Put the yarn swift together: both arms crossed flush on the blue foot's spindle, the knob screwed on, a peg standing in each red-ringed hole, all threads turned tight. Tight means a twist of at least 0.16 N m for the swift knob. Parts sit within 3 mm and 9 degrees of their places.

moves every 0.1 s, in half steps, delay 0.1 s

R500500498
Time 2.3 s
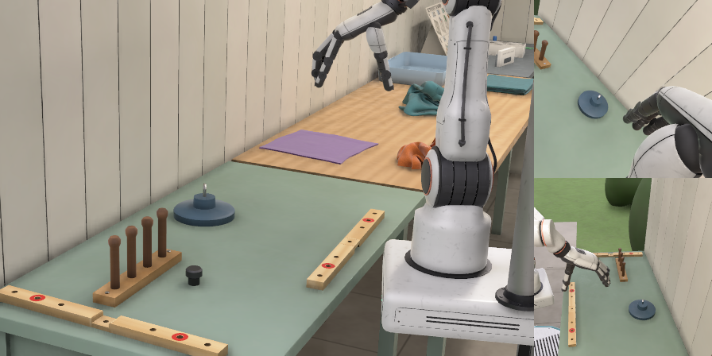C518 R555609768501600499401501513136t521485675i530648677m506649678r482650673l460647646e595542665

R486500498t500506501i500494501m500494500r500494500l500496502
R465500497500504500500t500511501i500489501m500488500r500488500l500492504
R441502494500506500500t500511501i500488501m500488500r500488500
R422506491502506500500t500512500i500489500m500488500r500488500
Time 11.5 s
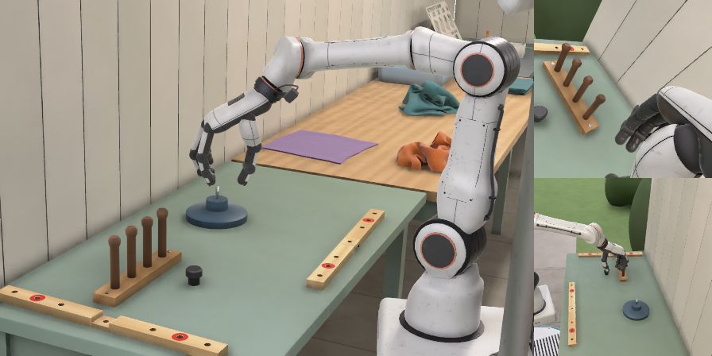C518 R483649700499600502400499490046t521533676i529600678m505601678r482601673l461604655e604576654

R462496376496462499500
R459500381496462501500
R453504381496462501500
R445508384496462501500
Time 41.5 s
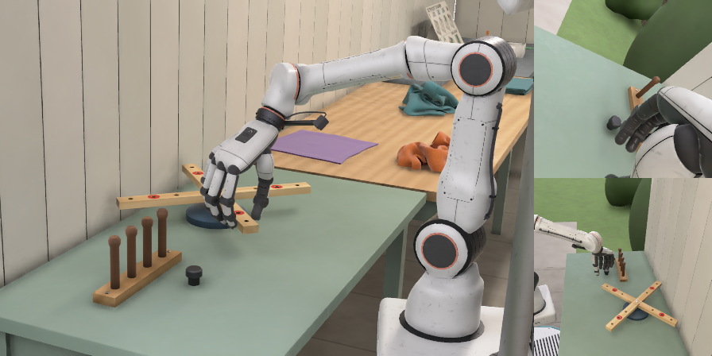C518 R493664682500600502424501435046t521532677i530600678m506600678r483600672l461604655e600576656

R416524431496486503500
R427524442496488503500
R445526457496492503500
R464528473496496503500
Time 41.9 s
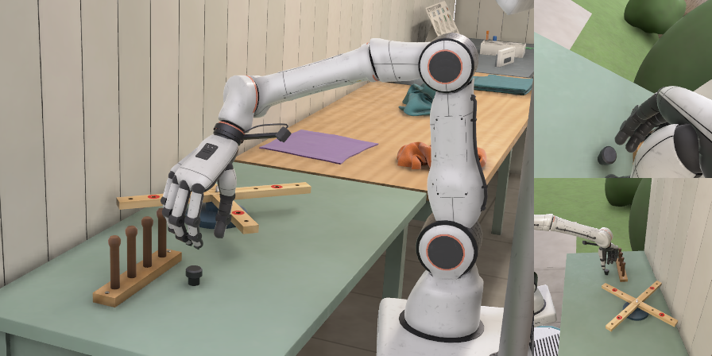C518 R474669664501600501436502424046t521532677i530600678m506600678r483600672l461604655e586577662

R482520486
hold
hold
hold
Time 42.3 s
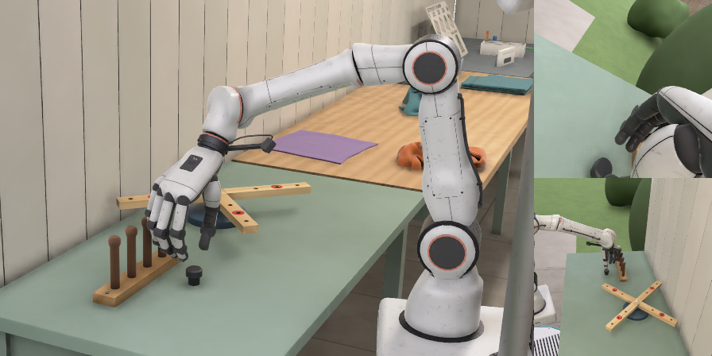C518 R469673660501600500437500422046t521532677i530600678m506600678r483600672l461604655e580577663

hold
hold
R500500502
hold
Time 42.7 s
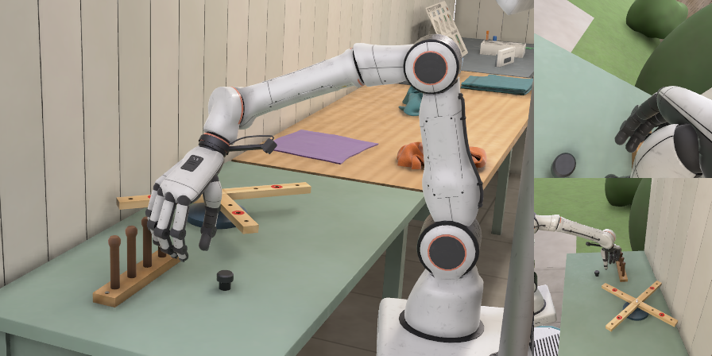C518 R469673660500600500437500422046t521532677i530600678m506600678r483600672l461604655e580577663

hold
hold
R523496495500516500500
R545492488500536500500
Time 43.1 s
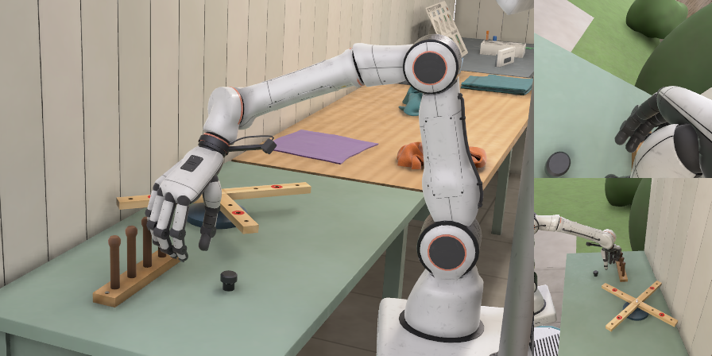C518 R469674661500600500436500423046t521532677i530600678m506600678r483600672l461604655e580577663

R564492481500550502500
R570498480500556502500
R562502483500550500500
R546504485500538500500
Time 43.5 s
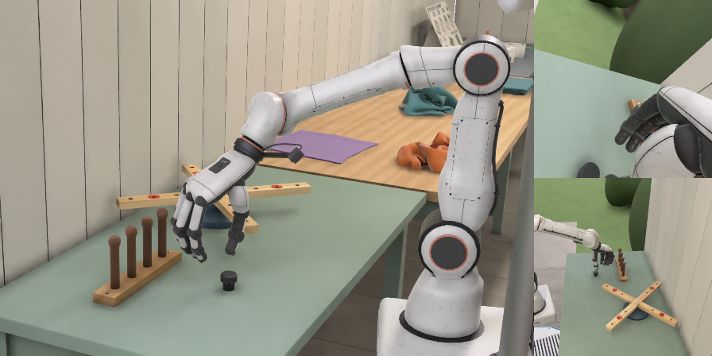C518 R482673657500600499412499452046t522532677i530600678m506600678r483600672l461604655e602576657

R525502492500520500500
hold
hold
hold
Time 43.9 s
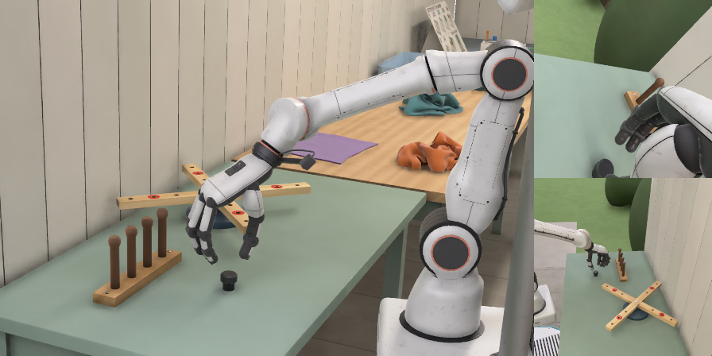C518 R487673655499600499407499465046t522532677i530600678m506600678r483600672l461604655e613578655

R502516502
R502530502
R502540502
R502540502
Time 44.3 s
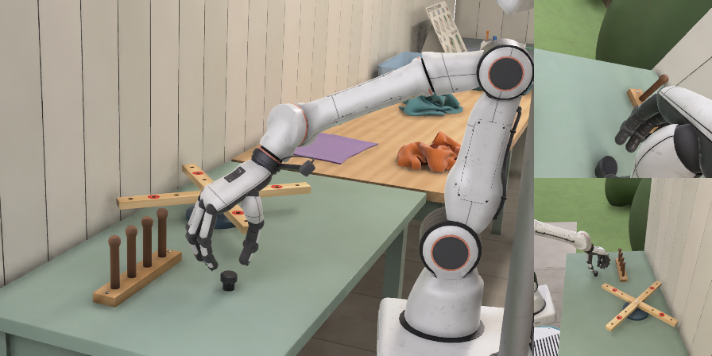C518 R487678656500600499407499464046t522532677i530600678m506600678r483600672l461604655e612577656

R502534502
R500526502
R500514500
R500504500
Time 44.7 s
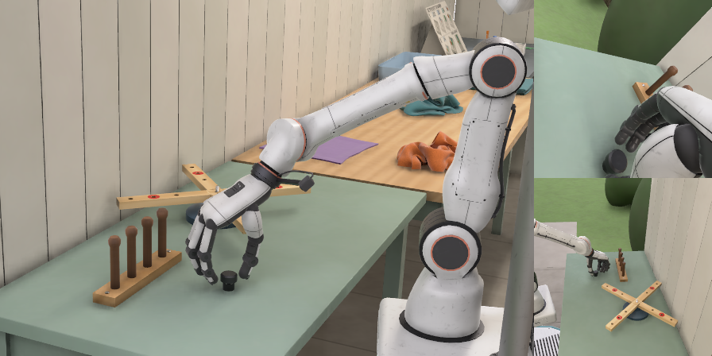C518 R487685656500600499407500464046t522532677i530600678m506600678r483600672l461604655e608577656

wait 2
Rt500506500i500495500m500495500r499496500l500496500
hold
Ri500495500m500495500r500496500l500495500
Rt500504500i500495500m500495500r500496500l500495500
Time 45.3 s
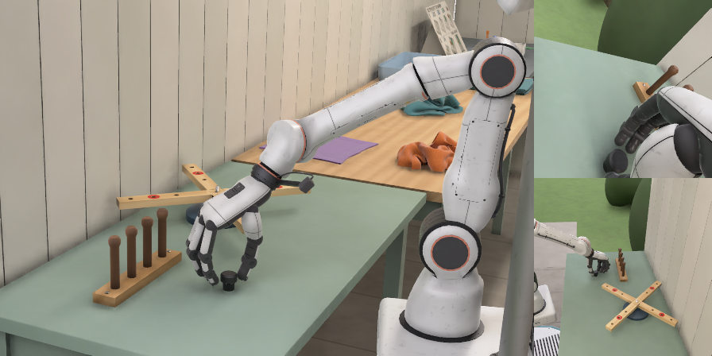C518 R487685656500600499407499464038t522537677i530596678m506596678r482597672l461601655e608577656

Rt500504500i500495500m500495500r500496500l500495500
Ri500495500m500495500r500496500l500495500
Rt500499500i500498500m500495500r500496500l500494500
Ri500500499m500495500r500496500l500494500
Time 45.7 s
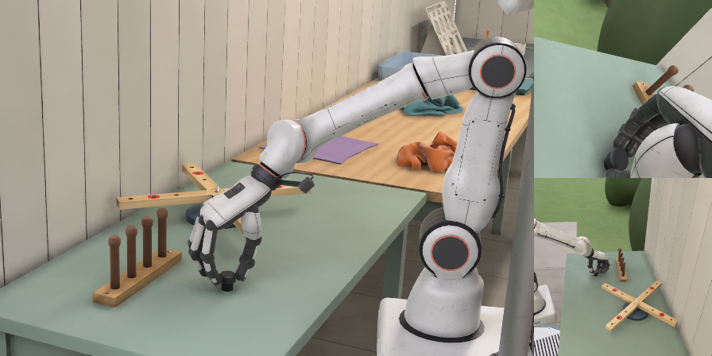C518 R487685656500600499407499464030t522540677i530592678m506591678r482593672l461596655e608577656

Rm500494500r500496500l500494500
Ri500501500m500494500r500496500l500494500
Rt500506499i500498500m500499499r500495500l500497500
Rt500513497i500495499m500499498
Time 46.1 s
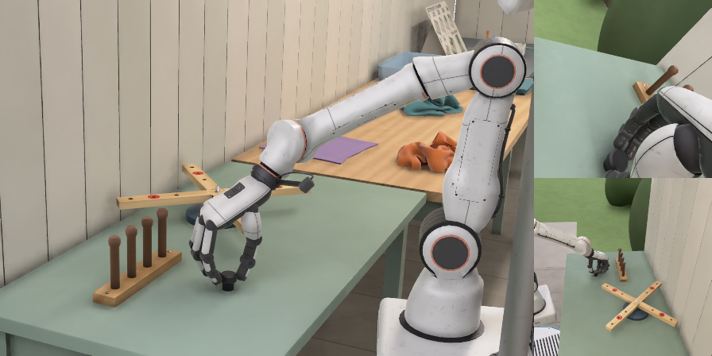C518 R487685656500600499407499464029t522538677i530591677m505585679r482588672l461587655e608577656

Rt501517496i500493498m500499498
Ri500493498m501496498
R502490500t501515496i500491498m501494498
R502470500t501515496m501493497r500499500
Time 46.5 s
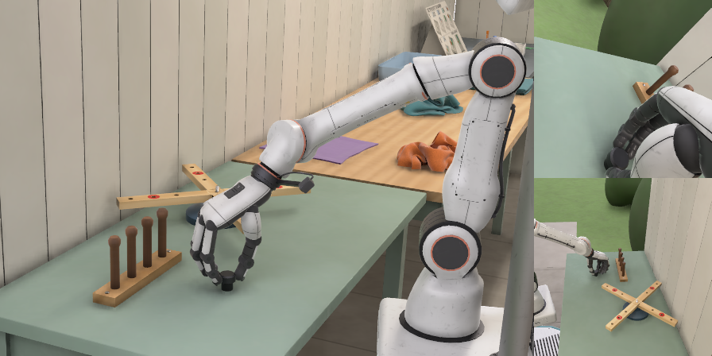C518 R487685656500600499407499464025t522542676i530591678m505587678r482584672l461586655e608577656

R499450508i499490497
R497436523500496500500t501516496
R495436549502490498500t501519495i499489497m500492497
R491442580500486498500t501522494i499488497
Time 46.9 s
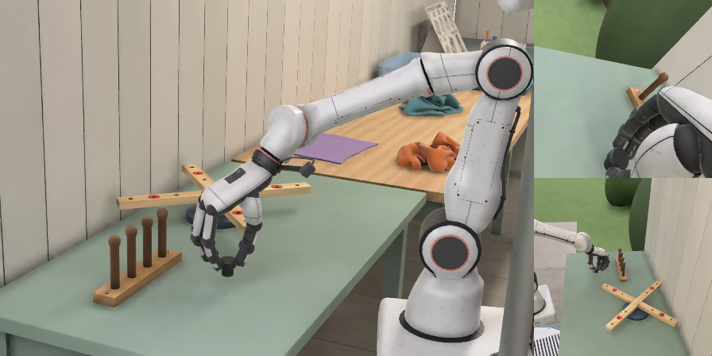C518 R487676658499600500407499463025t522542676i530590678m506586678r482583672l461586655e612577655

R488454603500482498500t502523493i499487496m500491497
R487458611500480500500
R488462615502480500500
R488466617502480498500
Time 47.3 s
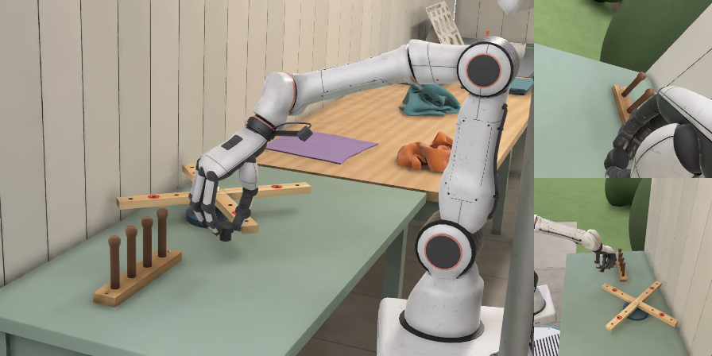C518 R484665677499600500413499451024t522543676i530590678m505586678r482583672l461586655e603576655

R488470617502480498500
R486472617500480498500
R488476617502480498500
R488480619502480498500
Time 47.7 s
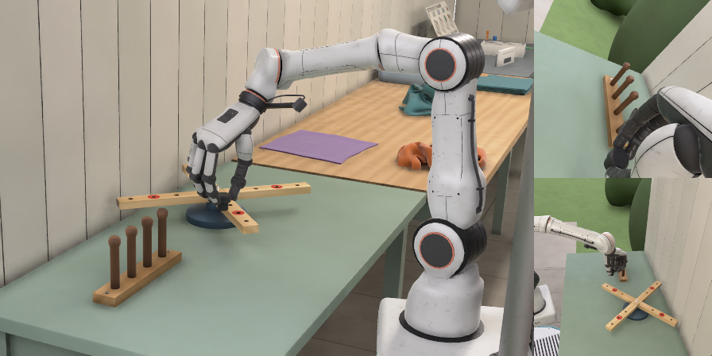C518 R482657702498600499421498439024t522543676i530590678m505586678r482583672l461586655e587577665

R488482617502480498500
R486484617502480498500
R486488617502480498500
R488494615502480498500
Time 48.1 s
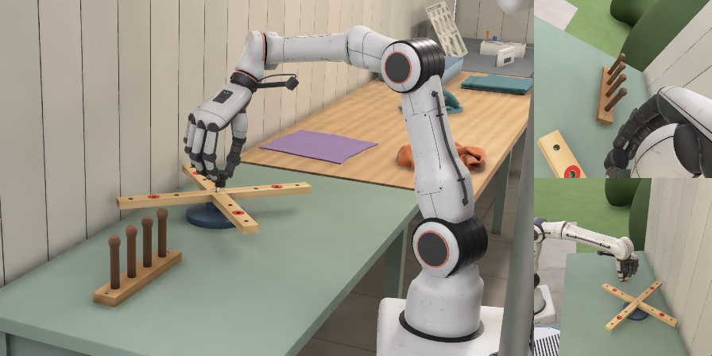C518 R479653727499600499431499427024t522543676i530590678m505586678r482583672l461586655e572583682

R489500607502482500500t501522494
R491504594502484500500
R492512576502486498500
R495520551
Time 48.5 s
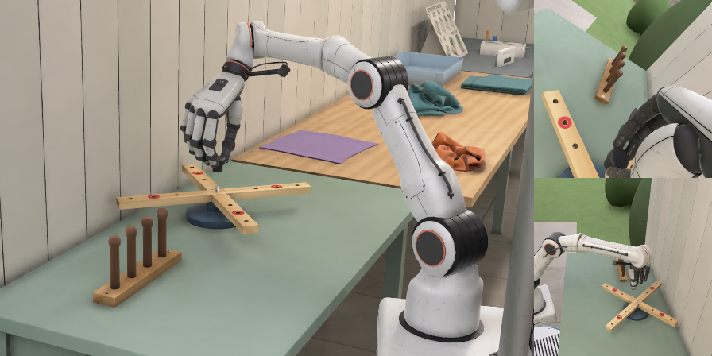C518 R476652750499600499442499419024t522543676i530590678m505586678r482583672l461586655e559597702

R498520529502496500500
R499510510
Rt500520494m501492497
Rt500514496i500490497m501493497
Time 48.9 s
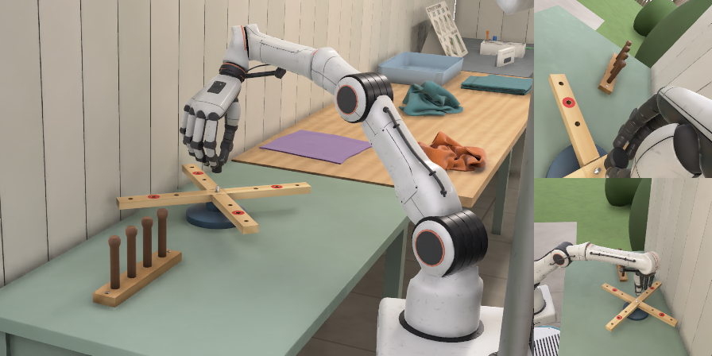C518 R476656758500600499446499416024t522543676i530590678m505586678r482583672l461586655e555605709

hold
Rt500515496
hold
R503496495
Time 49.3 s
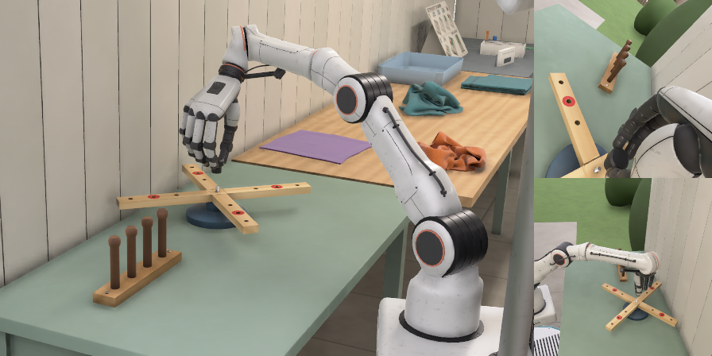C518 R475656758500600500446500416025t521542676i530590678m506586678r482583672l461586655e554605709

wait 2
R502498498
hold
R502500498
R502512498
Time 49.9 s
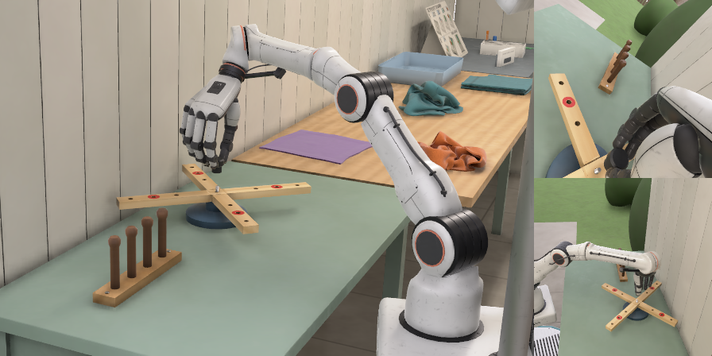C518 R476656757500600500446500416025t521542676i530590678m506586678r482583672l461586655e555604709

R504528497
R504534497
R504530497t501517495
R502516498t502519494i499489497
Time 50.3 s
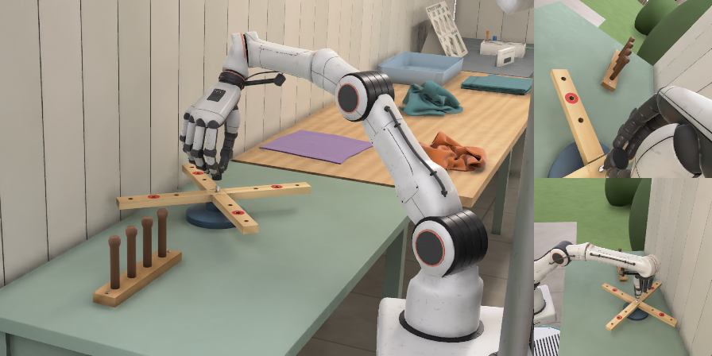C518 R476661757500600500446500416025t521542676i530590678m506586678r482583672l461586655e555603708

Rt501516496i499491498
Rt501515496
hold
hold
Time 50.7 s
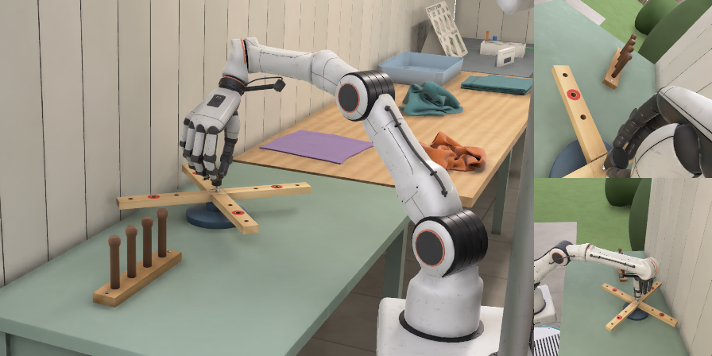C518 R476663757500600500446500416025t522542676i530590678m506586678r482583672l461586655e555603708

R504498497
R504500499
R504504499
R502510498
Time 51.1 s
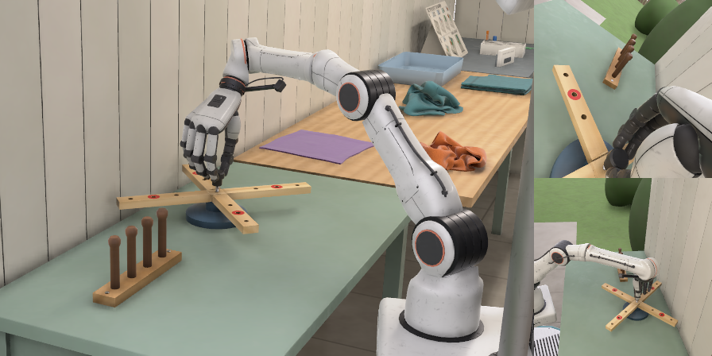C518 R476664757500600500446500416025t522542676i530590678m506586678r482583672l461586655e555603708

R502514498
R502514498
R502508498
Rt501517496i499491497
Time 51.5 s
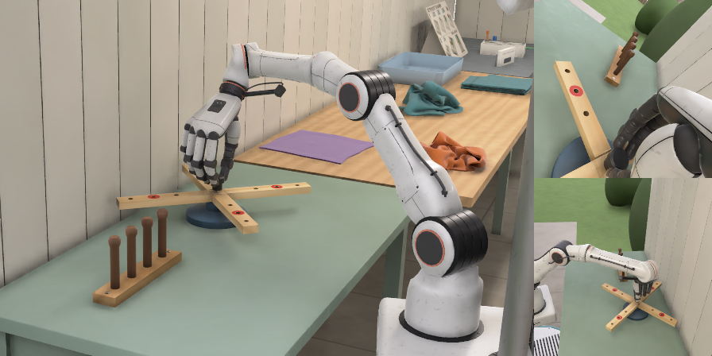C518 R476667757500600500446500416025t521541676i530589678m506586678r482583672l461586655e556603708

Rt502520495i499489497
Rt502523493i499488496m500493497
R502502498500502500500t502524493
R502502498500528500500
R502502498500558500500
R501502496500572500500
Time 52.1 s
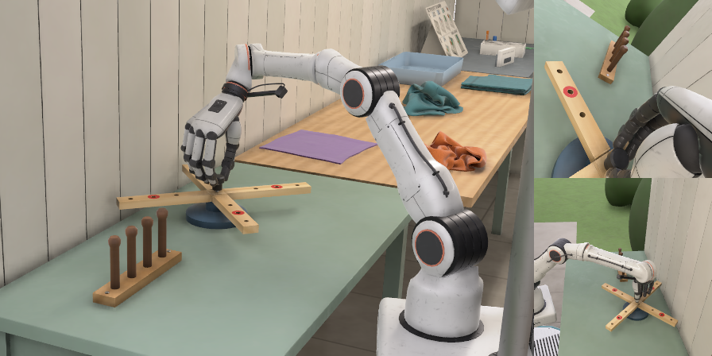C518 R476667757500600500439500421024t521542676i529589677m505586678r482583672l461586655e557600706

R501500496500580502500
R501500496500586502500
R501500496502584502500
R501500496503574504500
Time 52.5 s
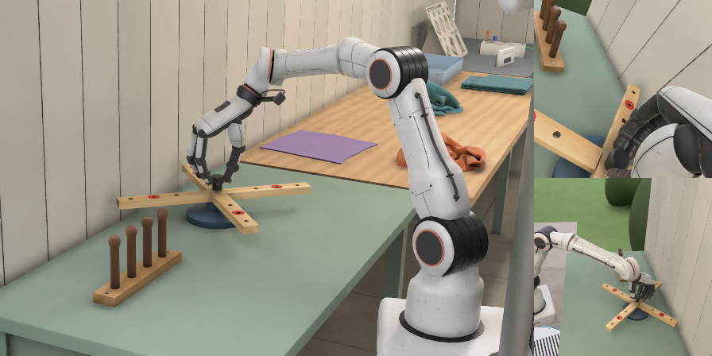C518 R476667757501600498403501476024t521542676i529589677m505586678r482583672l461586655e569588693

R501500496503568504500
R501500496502564502500
R501502496502558500500
R501502496502550500500
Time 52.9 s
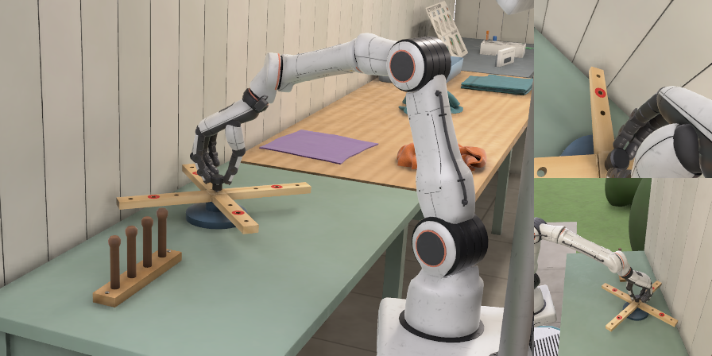C518 R476667757500600499403500526024t520542676i529589677m505586678r482583672l461586655e577581680

R501502496502546500500
R501502496502546500500
R499502496502548498500
R499502496500548498500t504522493i500487496m501491497
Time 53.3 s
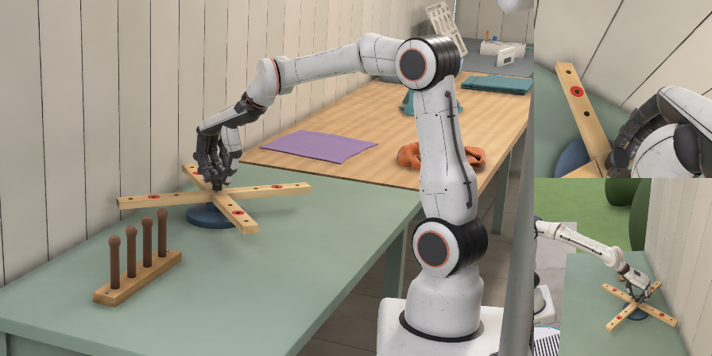C518 R476667757499600499416500554024t520542676i529590677m505586678r482583672l461586655e580579674

R499502496500546500500
R499502496502546500500
R499502496502546498500
R499502496500554498500
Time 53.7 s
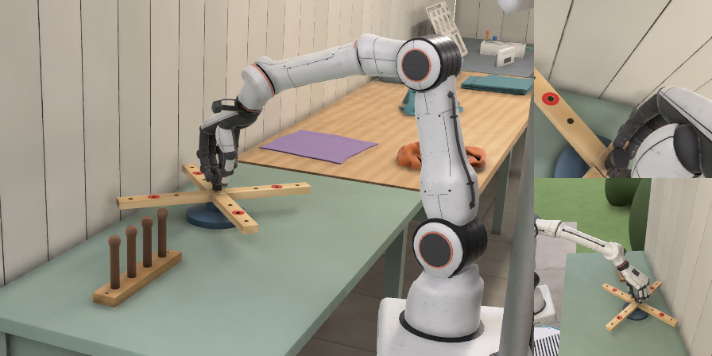C518 R476667757499600499440500580024t521543676i530590677m506586678r482583672l461586655e580578671

R500502498500564498500
R500502498500568498500
R500502498499574496500
R498502498497586496500
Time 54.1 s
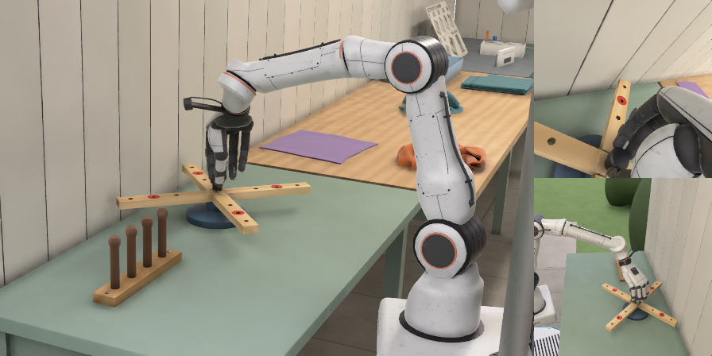C518 R476667757498600500488500599024t521543676i530590678m506586678r482583672l461586655e574580672

R498502498498590498500
R498502498500586498500
R498502498497584496500
R498502498495580497500
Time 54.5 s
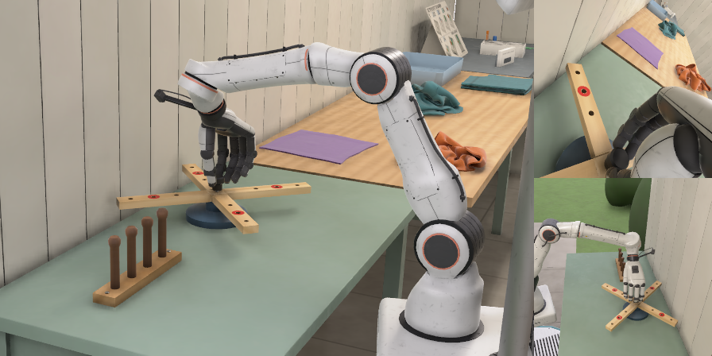C518 R476667757499600501550500586024t521542676i530590678m506586678r482583672l461586655e558587678

R500500500498574498500
R500500500498568498500
R500502498498552500500
R500502498498524500500
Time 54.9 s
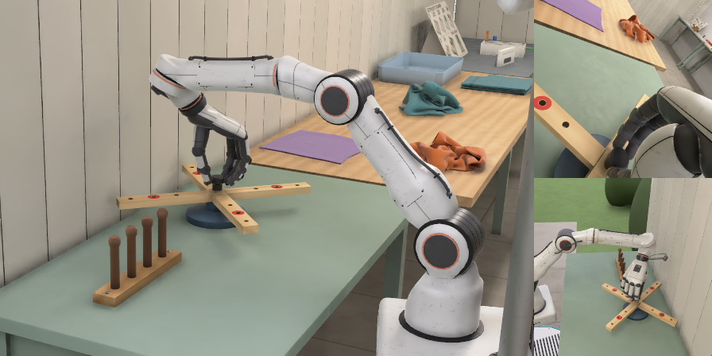C518 R476667758500600501588500548024t521543676i530590677m506586678r482583672l461586655e542600687

Rt504522494i499486496
R500500498498502500500
hold
hold
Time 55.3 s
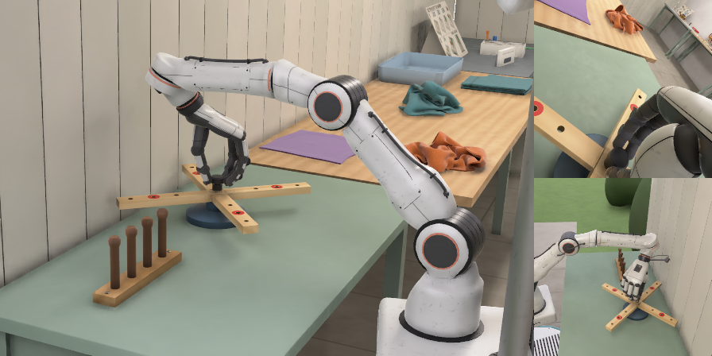C518 R476667757500600501591500542024t522543676i530590678m506586678r482583672l461586655e539603689

R500502500498498500500t502511497i499493498m500496498
Rt500500499i500499500m500499500
R500500498500498502500t500499500i500501500m500501500r500501500l500501500
R500500498500492502500t500499500i500502500m500502500r500502500l500502500
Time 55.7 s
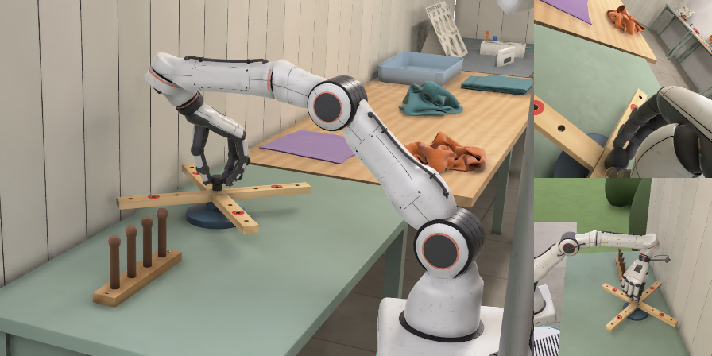C518 R476667758500600500590500543026t522541676i530591678m505587678r482583672l461586655e539604689

R502500500500468500500t500498500i500502500m500502500r500503500l500503500
R502498500500442500500t500497500i500502500m500502500r500504500l500504500
R502496498500432502500t500496500i500504500m500508500r500509500l500509500
R501496496502424502500i500502500r500510500l500510500
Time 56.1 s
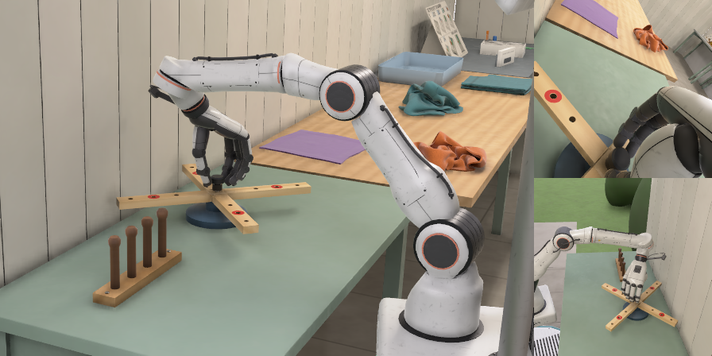C518 R476667758501600499573500568032t522539676i530594678m505590678r482587672l461590655e545597685

R502496498502416502500t500499500m500505500
R502494498503414504500
R504494497503412504500
R503496495503412504500
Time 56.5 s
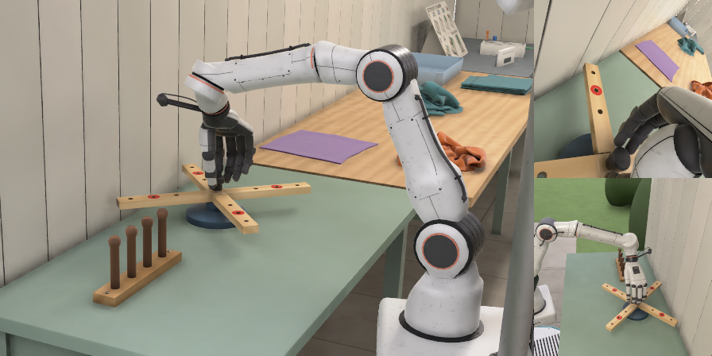C518 R476667757501600499520501598038t522537676i530596678m505596678r482596672l461599655e561585677

R504496497503420504500
R504494499501430504500
R502496500500434502500
R502496500501442504500
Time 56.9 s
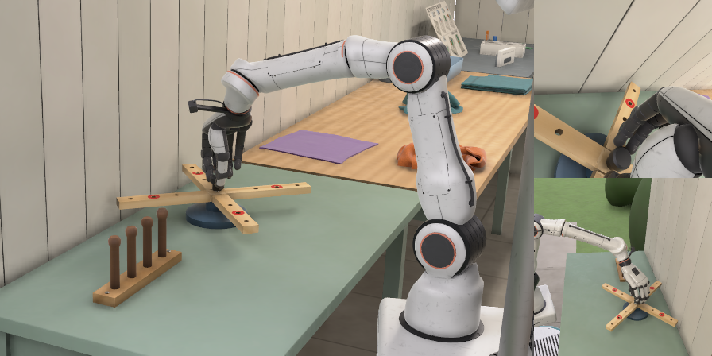C518 R476667757501600499468501595038t522537676i530595678m505596678r482596672l461599655e575579672

R504496501501450504500
R504494501501454504500
R504498501500454502500
R502498500500454502500
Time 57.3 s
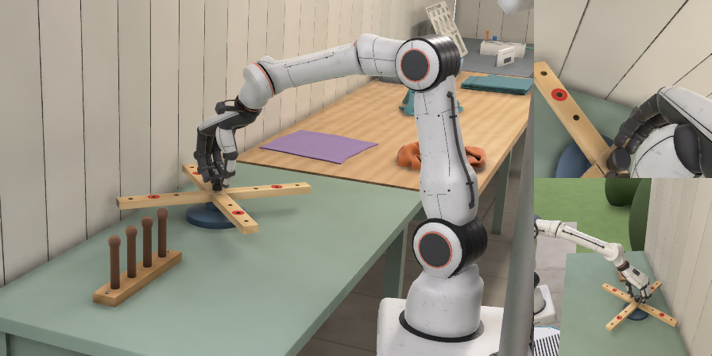C518 R476667757501600500430501571037t522537676i530595678m505596678r482596672l461599655e580578672

R502498500500454502500
R502496502498454502500
R502498502498452502500
R502498502498452502500
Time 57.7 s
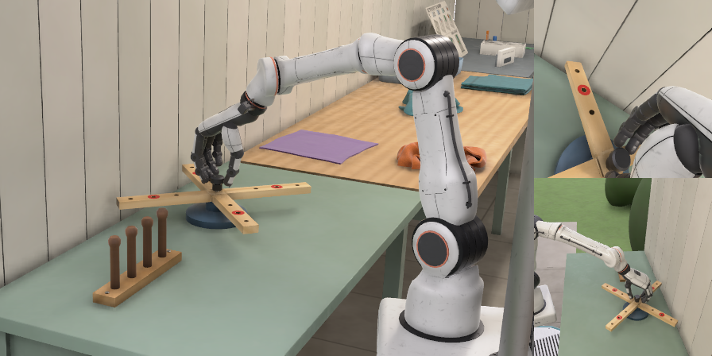C518 R476667757501600500410501543037t522537676i530595678m505596678r482596672l461599655e579579675

R502498500498450502500
R502498500498444502500
R500498500498438500500
R500498500498434500500
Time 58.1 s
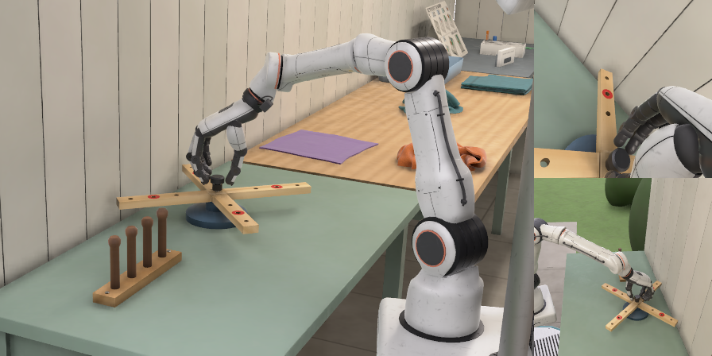C518 R476667757500600501400500504037t522537676i530595678m505596678r482596672l461599655e576581682

R502500500498426500500
R504500501498416500500
R502500502498414498500
R502500502498418498500
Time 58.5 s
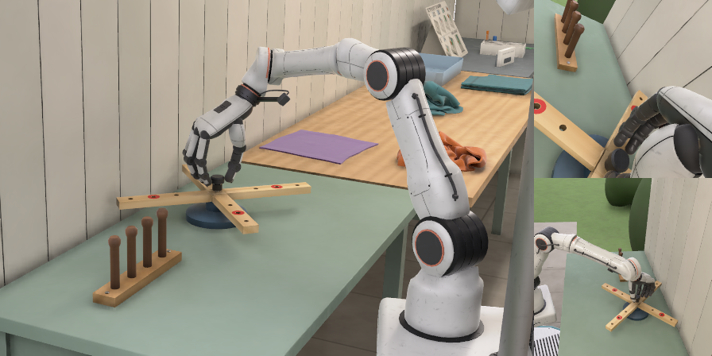C518 R476667757499600501414500448037t522537676i530595678m505596678r482596672l461599655e568589695

R502500500498424498500
R500498498498450498500
R500500498495480497500
hold
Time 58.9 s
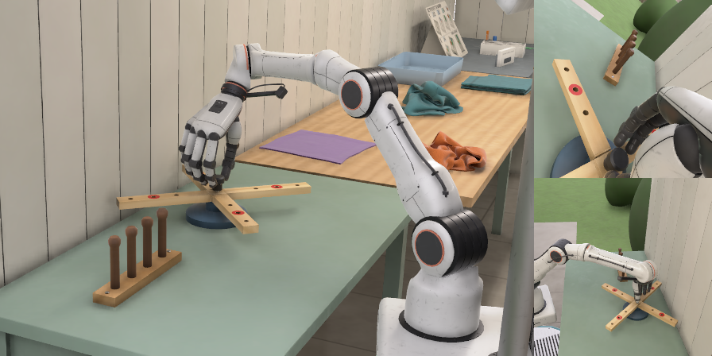C518 R476667757498600501445500417037t522537676i530595678m505596678r482596672l461599655e557601707

R502500498
Ri500499500m500498500r500499500l500498500
Rt499504501i500495500m500494500r500496500l500494500
hold
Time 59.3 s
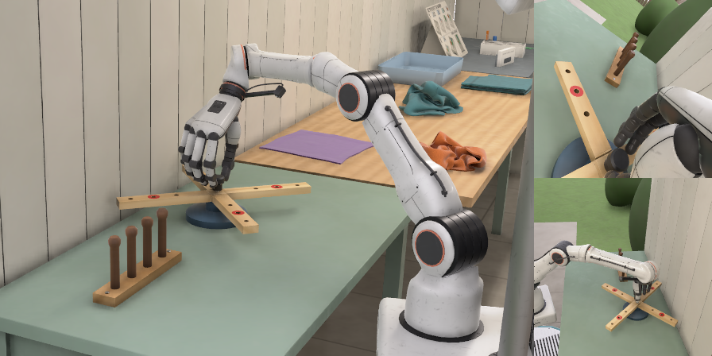C518 R476667757500600499446499416037t522537676i530595678m505595678r482595672l461598655e555603708

Rt499504500i500495500m500494500r500496500l500494500
Rt500499500i500495500m500494500r500496500l500494500
Ri500495500m500494500r500496500l500494500
Ri499500500m500494500r500496500l501494500
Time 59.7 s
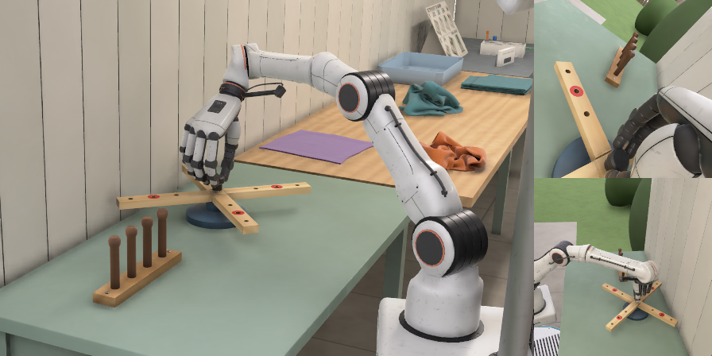C518 R476667757500600499446499416029t521538677i530589678m505587678r482590672l460590656e555603708

Rt500506499i499498499m500499499r500494500
Rt501516496i499494498m500498498r500494500
Rt502521494i500490497m501496497
R502498500500502500500t502519495i500490497
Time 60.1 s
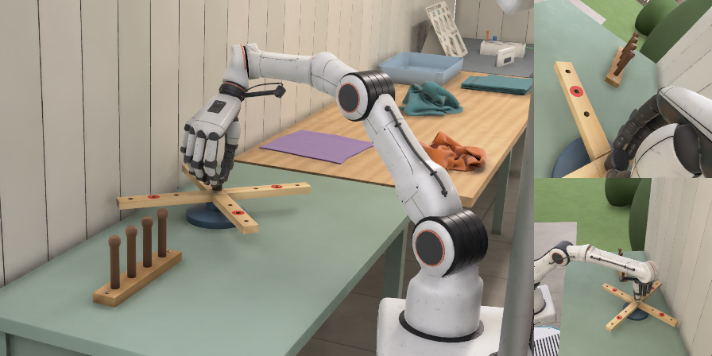C518 R476667757500600499446499416027t521540677i530589678m505586678r482584672l461585655e555603708

R502496498502526500500i500489497m501494498r500499500l500499500
R502496498502556500500t501517496m500494498
R502496498500576502500t501520495i499488497
R502496498500584502500t502522494i499487496m500493497
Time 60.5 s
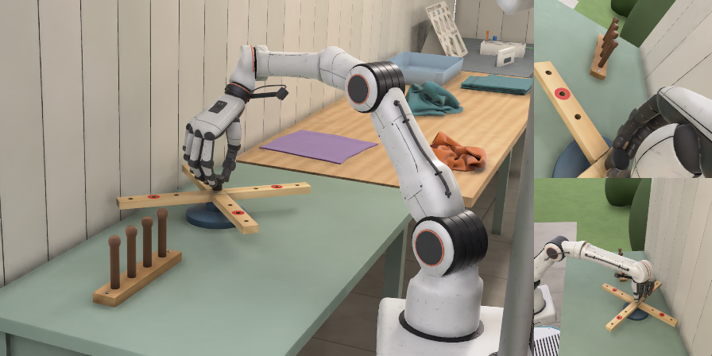C518 R476667757501600500430500428025t521541676i530589678m506586678r482582672l461584655e560598704

R504496497502586502500t503525492i499486495m500492497
R501498496502582502500
R501496496503574504500
R501496496502568502500t503524493
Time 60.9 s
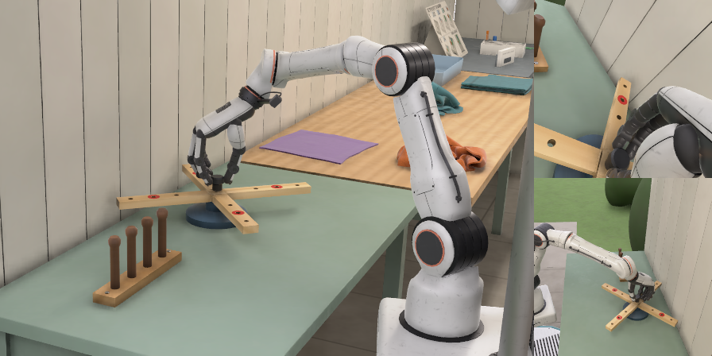C518 R476667757501600498401501483024t521542676i530588678m505586678r482582672l461584655e571585690

R501496496502566502500
R501496496502558502500
R501498496504550499500
R501498496502546498500
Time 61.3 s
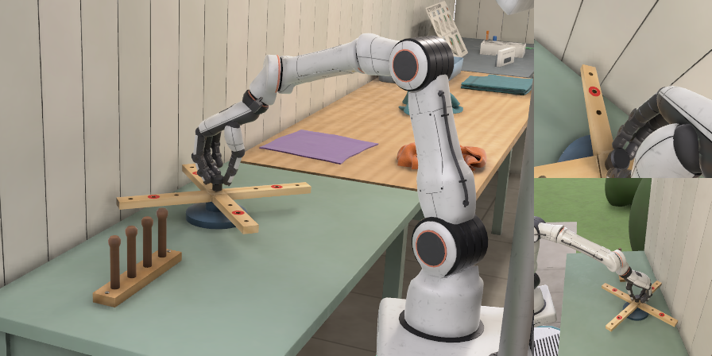C518 R476667757500600498406500535024t520542676i531589678m505586678r482582672l461584655e578580679

R501498496502546500500
R501498496502548500500
R501498496502548498500
R501498496502546498500
